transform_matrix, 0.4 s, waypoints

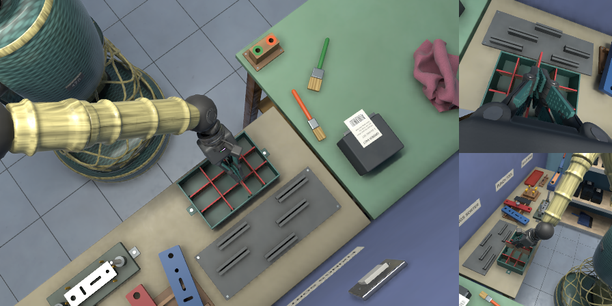R 691 105 127, 58 -10 -81, -18 -98 -1, 2. Camera 813 -39 1343, -13 14 -98, 75 67 -1
matrix: 0.794 -0.182 0.580 0.691 -0.151 -0.983 -0.103 0.105 0.589 -0.005 -0.808 0.127; gripper: 0.002

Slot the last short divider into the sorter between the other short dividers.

matrix: 0.796 -0.174 0.581 0.691 -0.144 -0.985 -0.098 0.105 0.589 -0.005 -0.808 0.112; gripper: 0.000
